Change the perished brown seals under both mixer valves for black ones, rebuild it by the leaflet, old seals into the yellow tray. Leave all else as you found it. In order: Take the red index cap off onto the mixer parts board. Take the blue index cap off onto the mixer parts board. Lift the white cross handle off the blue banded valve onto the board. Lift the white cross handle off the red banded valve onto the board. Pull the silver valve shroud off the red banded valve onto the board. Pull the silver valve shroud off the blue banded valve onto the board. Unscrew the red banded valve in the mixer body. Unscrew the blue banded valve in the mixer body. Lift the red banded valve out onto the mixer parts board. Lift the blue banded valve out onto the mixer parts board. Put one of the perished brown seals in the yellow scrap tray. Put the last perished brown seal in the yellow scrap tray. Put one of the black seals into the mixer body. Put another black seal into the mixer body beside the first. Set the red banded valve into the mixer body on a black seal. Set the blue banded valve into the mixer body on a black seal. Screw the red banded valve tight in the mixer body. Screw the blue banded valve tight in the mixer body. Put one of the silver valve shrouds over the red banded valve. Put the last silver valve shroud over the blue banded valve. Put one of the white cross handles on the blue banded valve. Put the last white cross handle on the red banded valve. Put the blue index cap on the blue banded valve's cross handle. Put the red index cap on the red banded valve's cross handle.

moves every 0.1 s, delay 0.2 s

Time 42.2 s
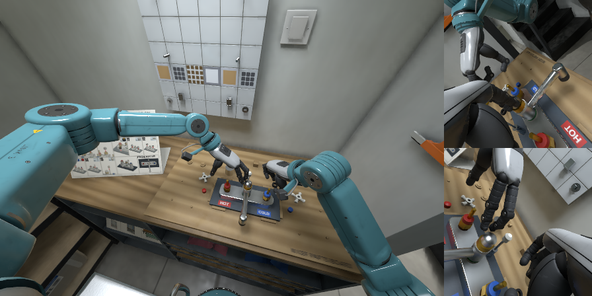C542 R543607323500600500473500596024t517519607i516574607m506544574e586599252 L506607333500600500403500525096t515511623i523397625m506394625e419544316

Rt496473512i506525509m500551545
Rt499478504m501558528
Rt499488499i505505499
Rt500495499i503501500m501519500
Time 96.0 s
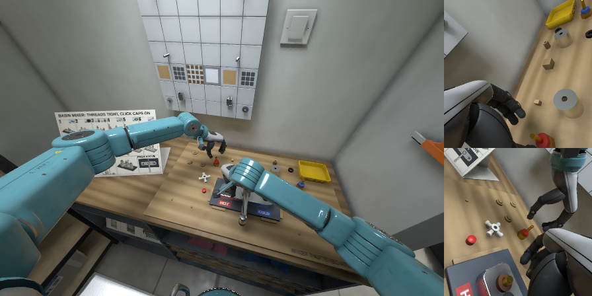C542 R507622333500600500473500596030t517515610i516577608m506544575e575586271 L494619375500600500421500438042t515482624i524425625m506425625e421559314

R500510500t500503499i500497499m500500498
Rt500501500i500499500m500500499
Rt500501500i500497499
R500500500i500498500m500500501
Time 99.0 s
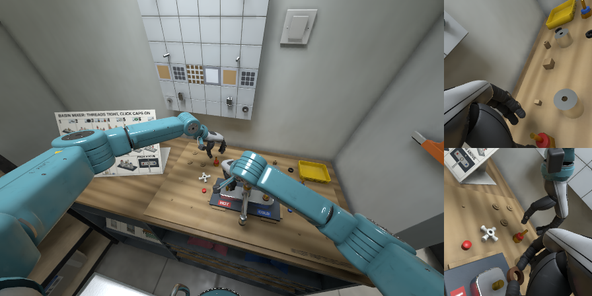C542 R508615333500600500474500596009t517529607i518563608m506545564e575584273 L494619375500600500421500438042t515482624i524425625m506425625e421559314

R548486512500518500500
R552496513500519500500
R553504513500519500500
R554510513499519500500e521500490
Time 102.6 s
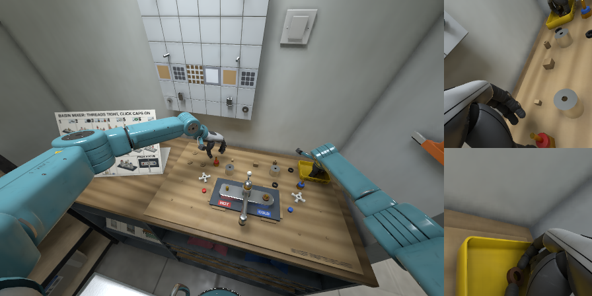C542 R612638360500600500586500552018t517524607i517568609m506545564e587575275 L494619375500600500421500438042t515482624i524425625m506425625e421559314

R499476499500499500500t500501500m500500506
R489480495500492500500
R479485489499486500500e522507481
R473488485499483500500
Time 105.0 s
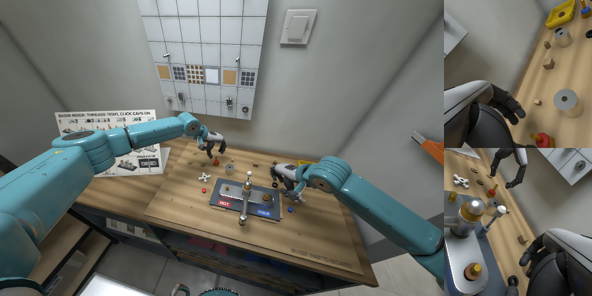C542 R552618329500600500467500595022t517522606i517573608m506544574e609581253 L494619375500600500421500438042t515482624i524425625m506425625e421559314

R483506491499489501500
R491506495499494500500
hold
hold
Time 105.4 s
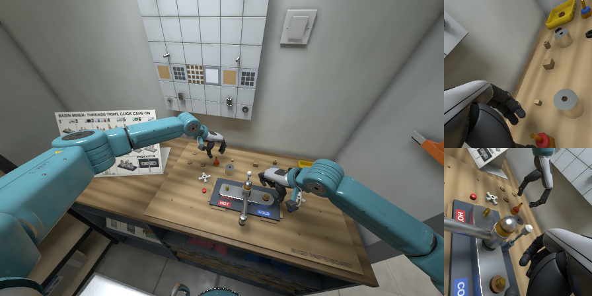C542 R543619324500600500449500586022t517521606i517573608m506544574e608581254 L494619375500600500421500438042t515482624i524425625m506425625e421559314

hold
R500508500
R500516500
R500519500
R501519500
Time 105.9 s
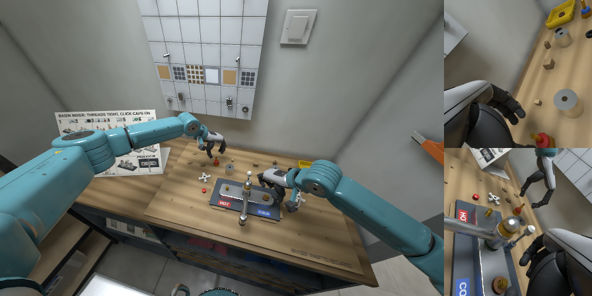C542 R543620324500600500449500586022t517521606i517573608m506544574e608582253 L494619375500600500421500438042t515482624i524425625m506425625e421559314

R500517500
R500514499
R500508500
hold
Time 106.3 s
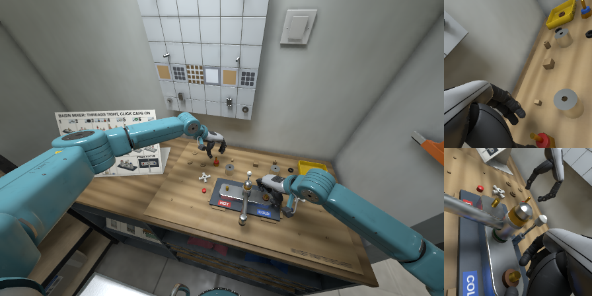C542 R544627324500600500449500586022t517521606i517573608m506544574e606584252 L494619375500600500421500438042t515482624i524425625m506425625e421559314

hold
Rt500503500i500497500
Rt500505500i500495500
hold
Ri501495500
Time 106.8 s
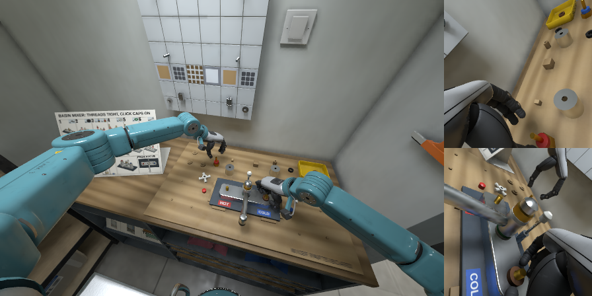C542 R543630324500600500449500586022t517521606i517572608m506544574e606585251 L494619375500600500421500438042t515482624i524425625m506425625e421559314

Ri501495500
Rt501502500i501495500
Rt501502500i501495500
Rt500503500i500495500
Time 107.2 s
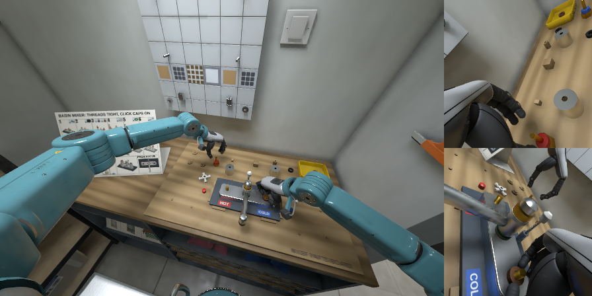C542 R543630324500600500449500586014t517526606i518566608m506544574e606585251 L494619375500600500421500438042t515482624i524425625m506425625e421559314

Rt500500499i500499499
Rt500502499i500497498m500500498
Rt500505498i501495497m500500497
hold
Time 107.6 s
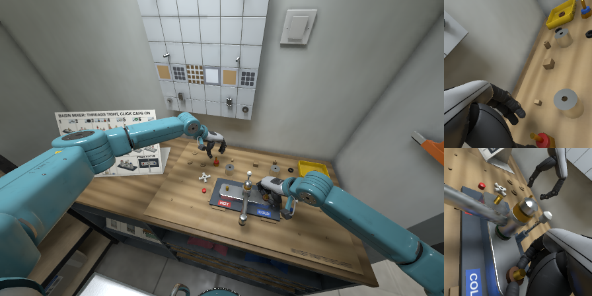C542 R543630324500600500449500586012t517527607i518563609m506544574e606585251 L494619375500600500421500438042t515482624i524425625m506425625e421559314

Rt500505498i501494498m500500497
Rt500505498m500500497
Rm500500497
Ri501493497m500500497
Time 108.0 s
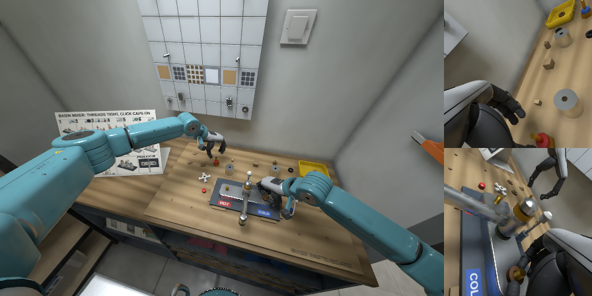C542 R543630324500600500449500586010t517528606i518563608m506544571e606585251 L494619375500600500421500438042t515482624i524425625m506425625e421559314

hold
R500499500m500500497
R500493500
R500485500m500500497
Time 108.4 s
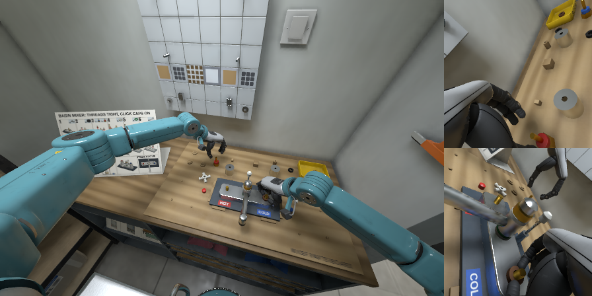C542 R543630324500600500449500586010t517529607i518563608m506544568e606585251 L494619375500600500421500438042t515482624i524425625m506425625e421559314

R500480500
R500479500
R500478500m500501498
R502479501500501500500e505490505
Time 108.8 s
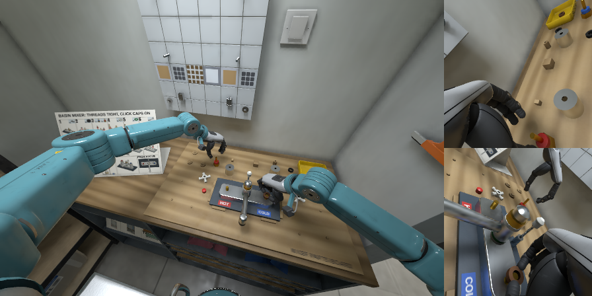C542 R543624324500600500449500586010t517529607i518563608m506544564e607583252 L494619375500600500421500438042t515482624i524425625m506425625e421559314

R511489507500508500500e505493502
R521499513500515500500
R526503516500519500500
R527503516500520500500
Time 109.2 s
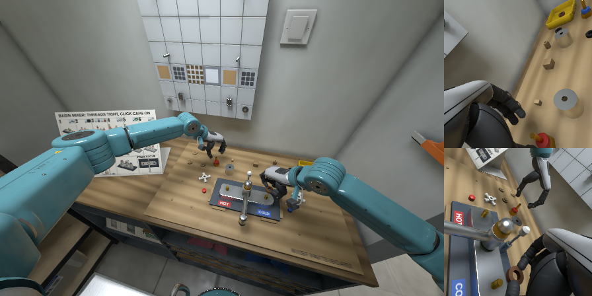C542 R545617325500600500453500588010t517529607i518563608m506545563e609580254 L494619375500600500421500438042t515482624i524425625m506425625e421559314

R527503516500520500500 L500500500
R527504516500519500500
R526504516500519500500
R526503516500519500500
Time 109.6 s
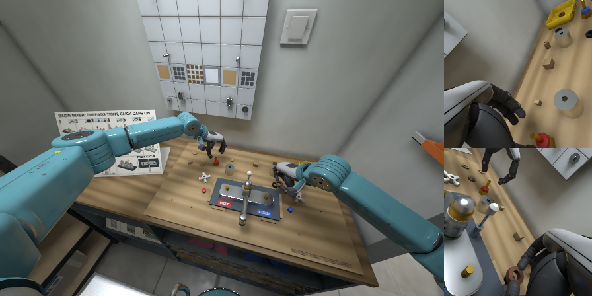C542 R555618331500600500476500597010t517529607i518563608m506545563e609581253 L494619375500600500421500438042t515482624i524425625m506425625e421559314

R526503516500519499500
R527503516500520499500
R526503516501520500500
R526503516501519500500
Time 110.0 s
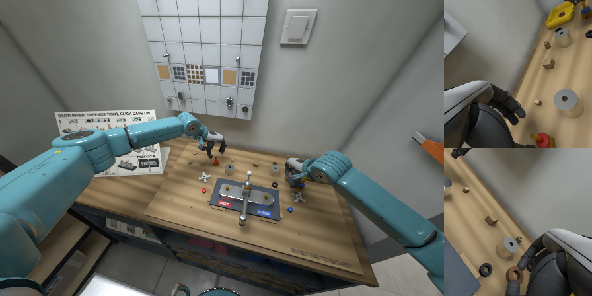C542 R567619338499600499505501600010t517529607i518563608m506545563e607581254 L494619375500600500421500438042t515482624i524425625m506425625e421559314

R526503517500519499500
R526503516500519499500
R526503516500519499500
R527503516500519499500
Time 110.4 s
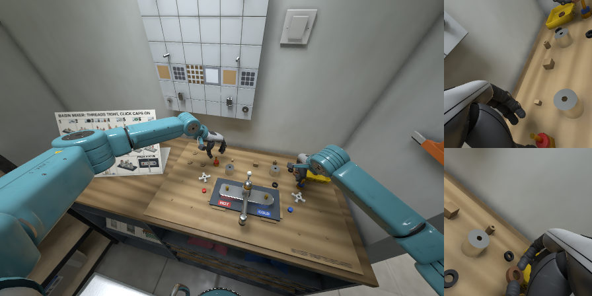C542 R580621346499600500537501593010t517529607i518563608m506545563e604581258 L494619375500600500421500438042t515482624i524425625m506425625e421559314

R526504516500519500500
R526507516500520500500e488492515
R527508516501520499500
R527509516501519499500
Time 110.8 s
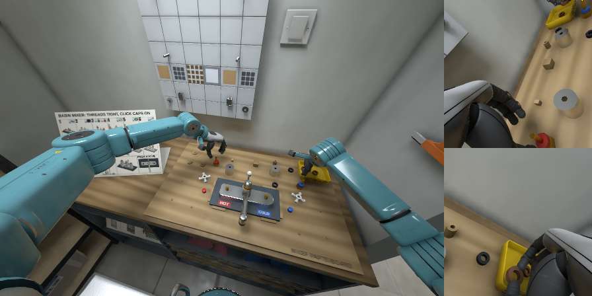C542 R591622353499600499562501579010t517529607i518563608m506545563e599580264 L494619375500600500421500438042t515482624i524425625m506425625e421559314

R524509515500517500500
R520508513500515499500
R512505508501509499500
hold
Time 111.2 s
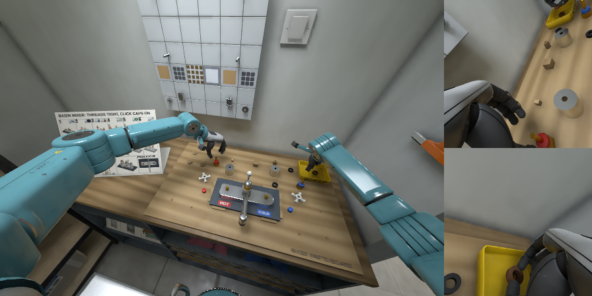C542 R602626359499600499581501558010t517529607i518563608m506545563e592575272 L494619375500600500421500438042t515482624i524425625m506425625e421559314

Rt499503498i501494498
Rt499501498i501495498
R500501500t499501499i501496499m500500502
R501508500i501496498m500499503
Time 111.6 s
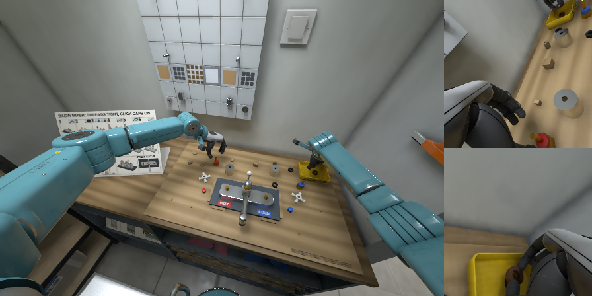C542 R605628361499600500586500552010t517529607i518563608m506545563e589573275 L494619375500600500421500438042t515482624i524425625m506425625e421559314

R502515499500501500500m500499503
R501519500
R500520500
R499517500
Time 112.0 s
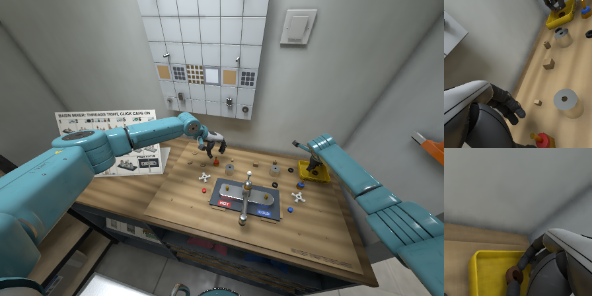C542 R606631361500600500586500551010t517529607i518563608m506544565e588574275 L494619375500600500421500438042t515482624i524425625m506425625e421559314

R499513500
R500507500
Rt500501499i500497499m500500501
Ri500499500
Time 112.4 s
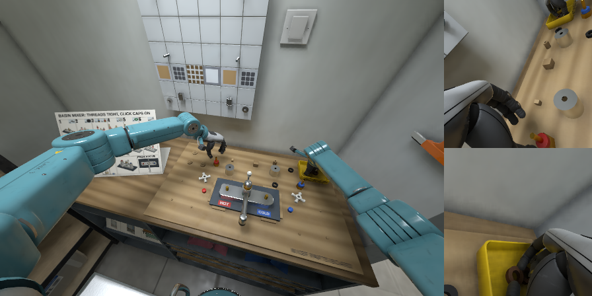C542 R606638361499600500586500551010t517529607i518563608m506544566e584575276 L494619375500600500421500438042t515482624i524425625m506425625e421559314

R500500500500499500500t500499500i500501500m500500499
Rt500498500m500500499
R500499500500500500500t500497500i500502499
R500492500t500497500i500502500
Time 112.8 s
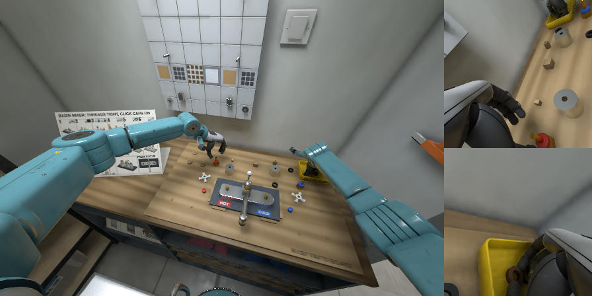C542 R606639361500600500586500551010t517528607i518564608m506544566e584575276 L494619375500600500421500438042t515482624i524425625m506425625e421559314

R501483501t499495500i499506500m500500502
R501477500t500497500m500500505
R499475500500499500500m500500506
R494481498500492500500m500500506
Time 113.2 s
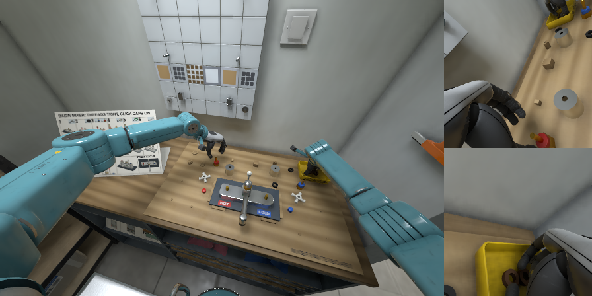C542 R606635361500600500586500551016t517525607i518567608m506544566e586575275 L494619375500600500421500438042t515482624i524425625m506425625e421559314

R487488496500485500500m500500504
R485492494499482500500e519506485
R485492494499481500500e518503487
R485493494500481500500m500500501
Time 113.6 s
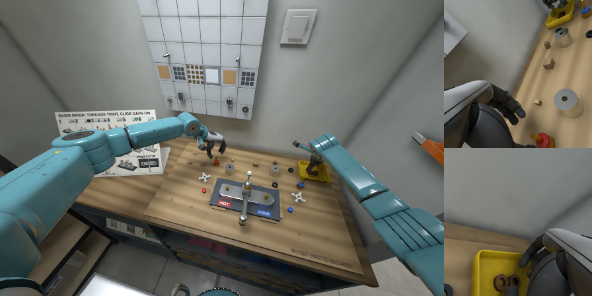C542 R603627361500600501579500561019t517523607i517571608m506544573e592576272 L494619375500600500421500438042t515482624i524425625m506425625e421559314

R484495494500481501500
R485496494500481501500
R485496495500482500500
R485497495500482500500
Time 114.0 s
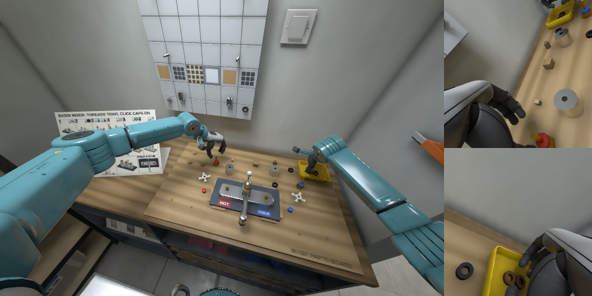C542 R596624358500600500559500581019t517523607i517571608m506544574e598578266 L494619375500600500421500438042t515482624i524425625m506425625e421559314

R485497495500481500500i500501500
R485498495500481501500
R485499494500482501500
R485500494500482500500
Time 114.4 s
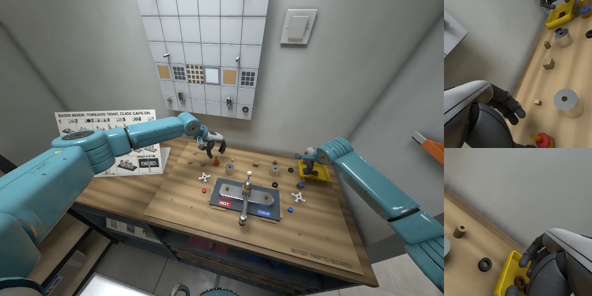C542 R591622356500600500538499592019t517523607i517571608m506544574e602578262 L494619375500600500421500438042t515482624i524425625m506425625e421559314

R485500495500481500500t500499500
R484500495499481501500
R485501495499481501500
R485502495500482500500
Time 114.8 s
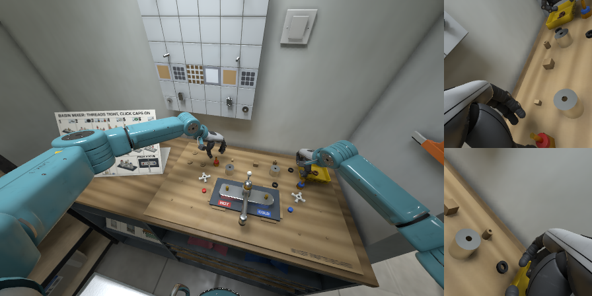C542 R583622353500600501508499600020t517523607i517572608m506544574e605578260 L494619375500600500421500438042t515482624i524425625m506425625e421559314

R485503494500482500500
R485504494500481500500e502496500
R485505495500481500500
R485505495500482501500
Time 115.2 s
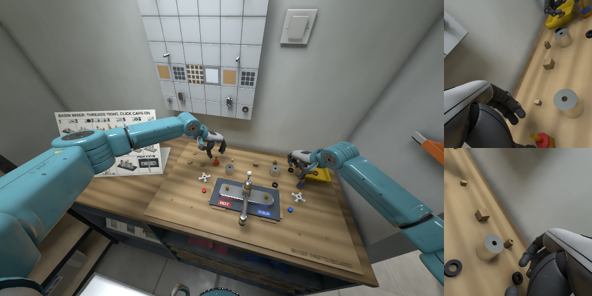C542 R577623351500600500480500598021t517522607i517572608m506544574e606578259 L494619375500600500421500438042t515482624i524425625m506425625e421559314

R484505495500482501500t500499500i500501500
R485504495500481500500
R485504494500481500500
R485505494500481500500
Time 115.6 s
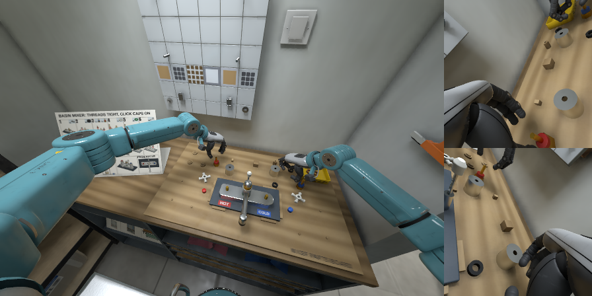C542 R570625349500600500454500589021t517522607i517572608m506544574e605577260 L494619375500600500421500438042t515482624i524425625m506425625e421559314

R485506495500481500500
R485506495500482500500
R486506495500484500500
R491503497500490500500
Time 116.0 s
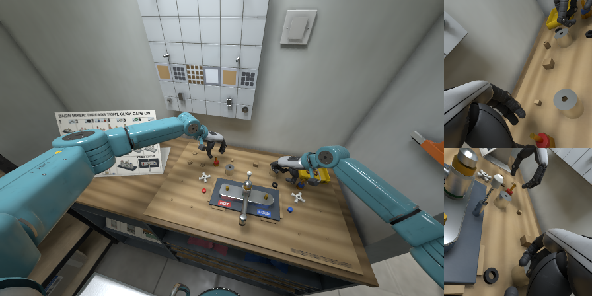C542 R564627346500600501431500572022t517521607i517573608m506544574e603577263 L494619375500600500421500438042t515482624i524425625m506425625e421559314

R497501499
hold
hold
hold
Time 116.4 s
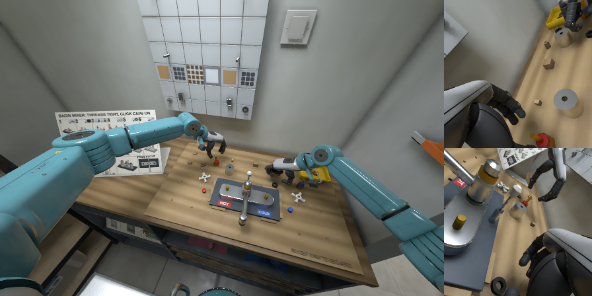C542 R560629345500600501420499560022t517521607i517573608m506544574e600578264 L494619375500600500421500438042t515482624i524425625m506425625e421559314

R500508500499500500500
R500516500
R500520499
R500519500
R500517500
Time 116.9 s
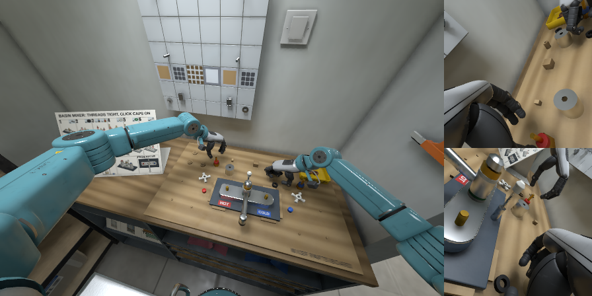C542 R560631345500600500420500560022t517521607i517573608m506544574e599579265 L494619375500600500421500438042t515482624i524425625m506425625e421559314

R500514500
R500508500
hold
hold
